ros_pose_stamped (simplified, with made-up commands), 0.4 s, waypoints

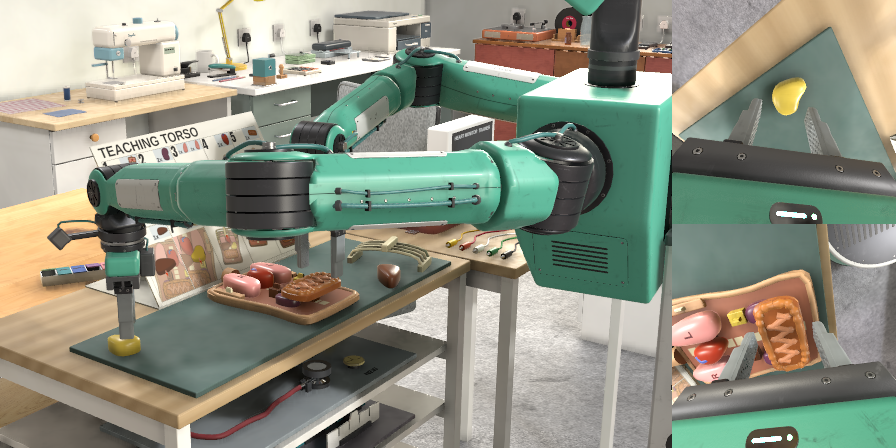R 484 142 861, 0 -1 -100, -98 22 0, 66. L 644 449 836, 0 1 -100, 61 -79 0, 51. Camera -296 1529 1411, 46 -84 -29, -88 -47 0
right_pose: {position: {x: 0.4844, y: 0.1424, z: 0.8610}, orientation: {x: 0.625, y: -0.781, z: 0.004, w: 0.006}}
right_gripper: {position: 0.0655}
left_pose: {position: {x: 0.6443, y: 0.4488, z: 0.8362}, orientation: {x: -0.947, y: -0.321, z: -0.003, w: 0.002}}
left_gripper: {position: 0.0512}

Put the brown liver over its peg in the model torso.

right_pose: {position: {x: 0.4568, y: 0.0499, z: 0.8696}, orientation: {x: 0.456, y: -0.890, z: 0.003, w: 0.005}}
right_gripper: {position: 0.0855}
left_pose: {position: {x: 0.6444, y: 0.4481, z: 0.8365}, orientation: {x: -0.947, y: -0.321, z: -0.003, w: 0.002}}
